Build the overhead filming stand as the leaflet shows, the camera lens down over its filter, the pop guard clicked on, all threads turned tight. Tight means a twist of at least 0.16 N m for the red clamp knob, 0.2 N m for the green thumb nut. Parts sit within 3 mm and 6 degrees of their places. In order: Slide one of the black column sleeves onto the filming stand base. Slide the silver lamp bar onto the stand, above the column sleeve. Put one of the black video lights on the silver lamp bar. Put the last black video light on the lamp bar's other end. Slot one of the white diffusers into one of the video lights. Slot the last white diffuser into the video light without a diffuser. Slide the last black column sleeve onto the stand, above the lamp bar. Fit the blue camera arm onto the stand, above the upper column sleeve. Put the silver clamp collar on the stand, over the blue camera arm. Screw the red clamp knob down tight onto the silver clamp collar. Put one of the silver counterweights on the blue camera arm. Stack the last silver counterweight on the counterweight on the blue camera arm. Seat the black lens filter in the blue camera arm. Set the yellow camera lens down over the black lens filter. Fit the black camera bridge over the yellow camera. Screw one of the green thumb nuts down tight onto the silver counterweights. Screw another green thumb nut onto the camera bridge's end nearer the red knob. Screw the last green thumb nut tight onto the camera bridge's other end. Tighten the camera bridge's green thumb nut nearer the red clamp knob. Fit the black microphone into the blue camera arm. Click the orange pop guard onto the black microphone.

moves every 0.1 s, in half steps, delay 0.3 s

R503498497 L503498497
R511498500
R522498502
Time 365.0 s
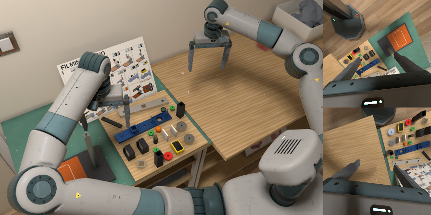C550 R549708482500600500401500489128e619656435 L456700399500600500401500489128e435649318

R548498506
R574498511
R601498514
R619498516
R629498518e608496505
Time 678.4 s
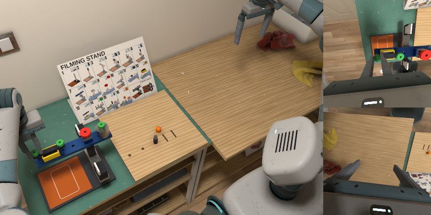C550 R598696517500600500411500455128e654651457 L395717382500600500583500555024e419671302

L504498498500478500500
L504498498500442500500
L502498499500402500500e502492506
L502498499500374500500
L502496499500364500500
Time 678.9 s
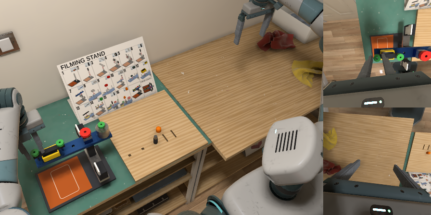C550 R598696517500600500411500455128e654651457 L396717382500600500579500562035e419671302

L503496497500362500500e500494506
L501496497500362500500
L501498497500362500500e502488506
L502498499500360500500
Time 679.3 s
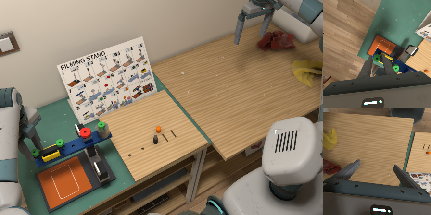C550 R598696517500600500410500455128e654651457 L396717382500600500518500598035e419670302

L504498498498360501500
L504496498500360500500e500494506
L504498498500362500500
L502498499500362500500e502488506
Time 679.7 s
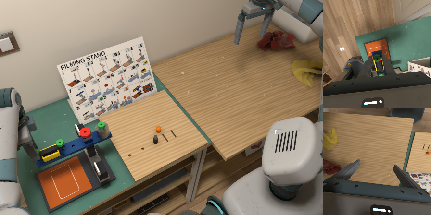C550 R598696517500600500410500455128e654651457 L395717382500600500439500579035e419669302

L502498499500362500500
L502496499500360500500
L504496498500360500500e502490506
L504498498500362500500
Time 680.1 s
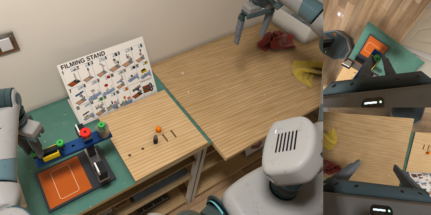C550 R598695517500600500411500455128e654651457 L395717382500600500400500508035e420668302

L502498499500362500500
L502498499500362500500e502490506
L502496499500360500500
L504496498500360500500
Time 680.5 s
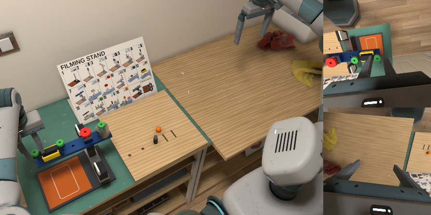C550 R598696517500600500410500455128e654651457 L396717382500600500427500432035e420667301

L504498498500362500500e502490506
L504498498500362500500
L502498499500362500500
L502496499500360500500e503488507
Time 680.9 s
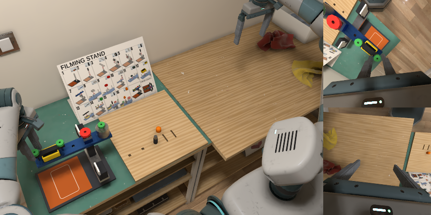C550 R598696517500600500411500455128e654651457 L395717382500600500502500400035e420666301

L501498497500360500500
L501498497500368500500
L503498497500408500500e502490506
L502498499500452500500
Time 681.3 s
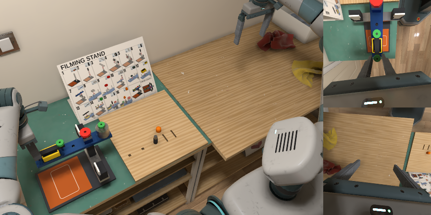C550 R598696517500600500411500455128e654651457 L395717382500600500575500434035e421664301

hold
L504498498500498500465
hold
hold
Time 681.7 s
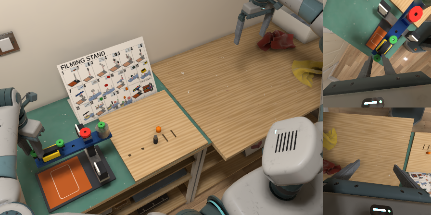C550 R598695517500600500411500455128e654651457 L395717382500600500598500480035e421663301

hold
L502498499500506500500
L502498499500542500500
L502498499500586500500
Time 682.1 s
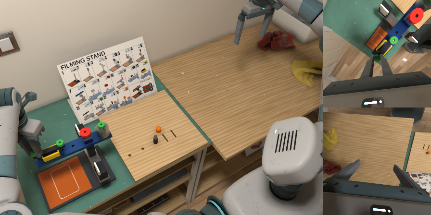C550 R598696517500600500411500455128e654651457 L395717382500600500598500480024e421663301

L503498497500616500500e498506505
L503498497500628500500
L502498499500630500500
L502498499502630499500e497508508
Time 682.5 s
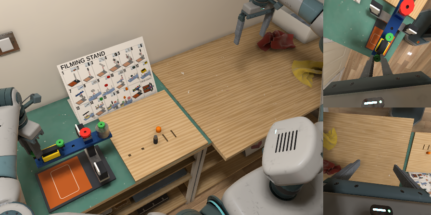C550 R598696517500600500411500455128e654651457 L395717382500600500582500443024e421664301

L502498499502630499500
L502496499502630499500e500502504
L502496499500630500500
L504496498502630499500
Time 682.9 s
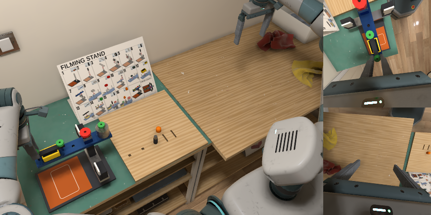C550 R598696517500600500410500455128e654651457 L395717382500600500518500402024e420666301

L504498498502632499500e498506505
L504498498502632499500
L504496498500632500500
L504496498500630500500e499504507
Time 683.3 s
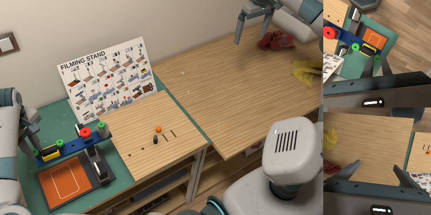C550 R598696517500600500411500455128e654651457 L395717382500600500444500417024e420667301

L504498498501630497500
L504498498501630497500
L504498498499630498500e499500509
L504496498499630498500
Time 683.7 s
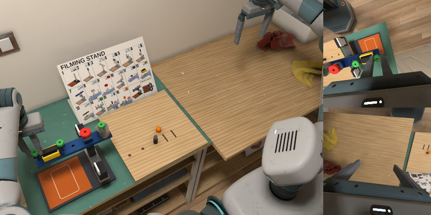C550 R598696517500600500411500455128e654651457 L395717382500600500402500482024e420668302

L504496498499630498500
L504498498499632498500
L504498498501632497500e499504507
L504498498502632499500
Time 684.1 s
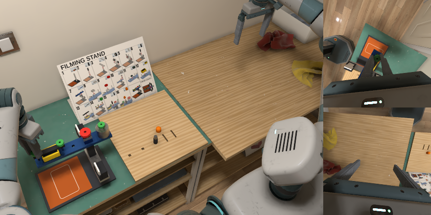C550 R598695517500600500411500455128e654651457 L395717382500600499417500556024e420669302

L504498498500630500500
L504498498500630500500e499502507
L504498498499630498500
L504498498500630500500
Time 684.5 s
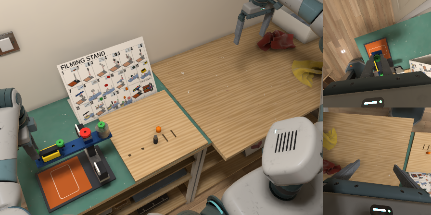C550 R598696517500600500411500455128e654651457 L395717382500600500482500598024e419670302

L502498499500632500500
L502498499500624500500e499500509
L502498499500588500500
hold
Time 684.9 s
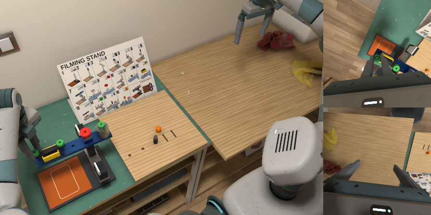C550 R598696517500600500411500455128e654651457 L395717382500600500557500582024e419671302

hold
hold
hold
L504496498500494500511
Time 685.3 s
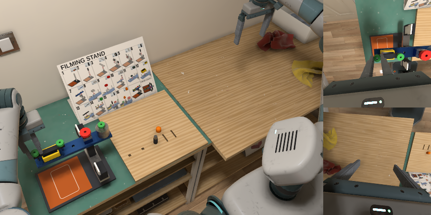C550 R598696517500600500410500455128e654651457 L395717382500600500583500555024e419671302

L504496498500480500500
L504496498500442500500
L502498499498402501500
L502498499498374501500e501492508
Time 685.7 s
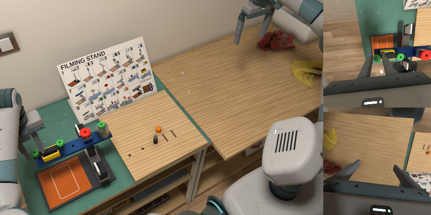C550 R598696517500600500411500455128e654651457 L395717382500600500581500558035e419671302

L502498499500364500500
L504496498500362500500
L503498497500360500500e502492504
L501498497498360501500
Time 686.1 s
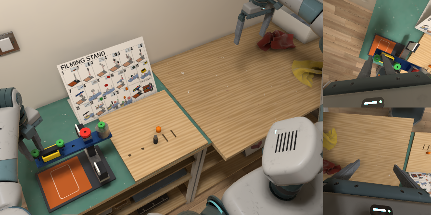C550 R598695517500600500411500455128e654651457 L395717382500600500529500596035e419670302

L502498499498360501500
L502498499500362500500e502490506
L504498498500362500500
L504496498501362502500
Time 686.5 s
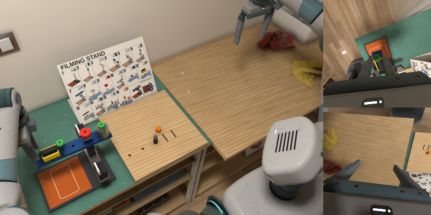C550 R598696517500600500411500455128e654651457 L395717382500600500448501585035e419670302

L504496498500360500500e500494506
L502498499500360500500
L502498499500360500500e502488506
L502498499498362501500
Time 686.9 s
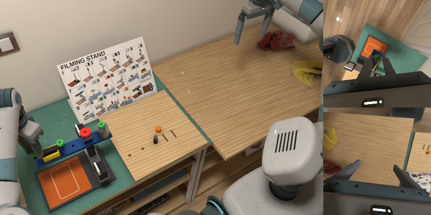C550 R598695517500600500410500455128e654651457 L396717382500600500402500519035e420669302

L504496498500362500500
L504496498500362500500e502490506
L501498497500362500500
L501498497500362500500
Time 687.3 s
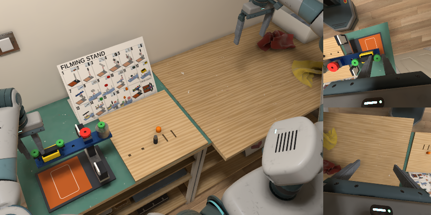C550 R598696517500600500411500455128e654651457 L396717382500600500420500440035e420667302

L502498499500360500500e502490506
L502498499500360500500
L504496498500360500500
L504498498500362500500e504488505
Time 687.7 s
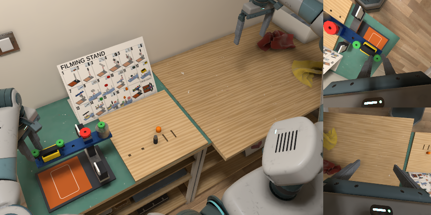C550 R598696517500600500410500455128e654651457 L395717382500600500491500400035e420666301

L504498498500362500500
L502496499500362500500
L502496499500368500500e502490506
L501498497500406500500
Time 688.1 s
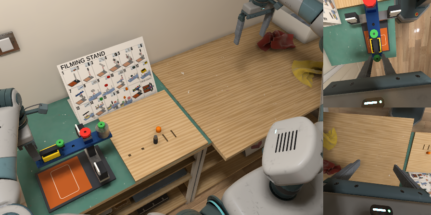C550 R598696517500600500410500455128e654651457 L396717382500600500568500427035e421665301

hold
hold
L504498498501498502465
hold
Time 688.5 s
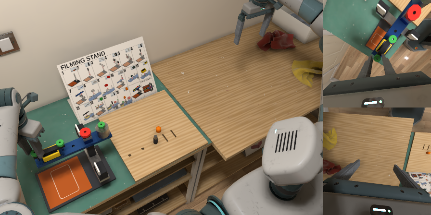C550 R598695517500600500411500455128e654651457 L395717382500600500598500479035e421664301

hold
L502498499500500500500
L502498499500508500500
L502496499500544500500
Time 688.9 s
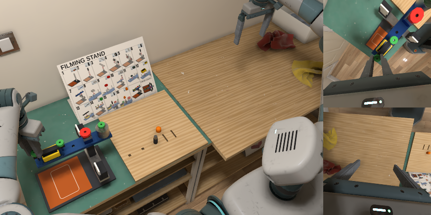C550 R598696517500600500411500455128e654651457 L395717382500600500598500480024e421664301

L502496499500586500500e499504507
L502498499500614500500
L504498498500626500500e499504507
L504498498500630500500
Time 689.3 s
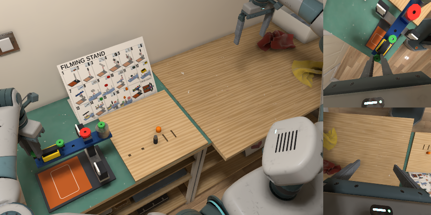C550 R598696517500600500411500455128e654651457 L395717382500600500591500459024e421664301

L504496498500630500500
L502498499500630500500e499504507
L502496499500630500500
L504498498502630499500
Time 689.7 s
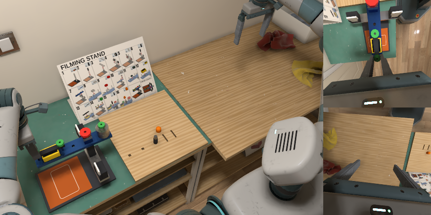C550 R598696517500600500411500455128e654651457 L395717382500600500537500407024e421666301

L504498498502630499500e498504505
L504498498502632499500
L504496498500632500500
L504496498500632500500
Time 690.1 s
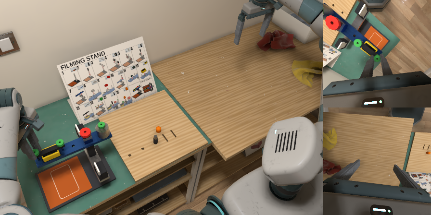C550 R598696517500600500411500455128e654651457 L395717382500600500461500408024e420667301

L502496499499630498500e499504509
L502498499501630497500
L504496498499630498500
L504496498500630500500e499502507
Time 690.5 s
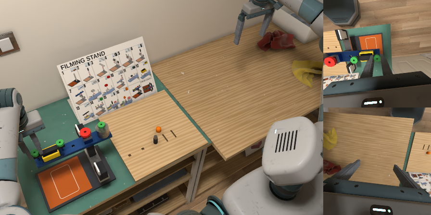C550 R598696517500600500411500455128e654651457 L395717382500600500407500463024e420668302

L504498498499630498500
L504498498501630497500
L504498498499632498500e499502509
L504498498500632500500
